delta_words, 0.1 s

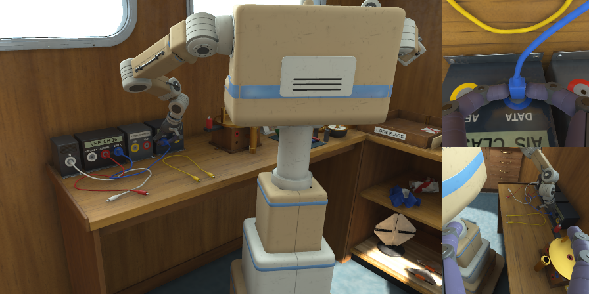R 313 111 1330, -82 44 -36, -44 -11 89, 126, tips 0 -74 146, 0 74 147. L -231 514 1412, -32 85 42, -80 0 -61, 15, tips 0 18 129, 0 -13 129. Base. Camera 562, 1 35 94, 100 -2 0

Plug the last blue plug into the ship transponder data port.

R right 0 L right 1 near 2 tipaway 0 open 6t500503500i500497500 B500500500
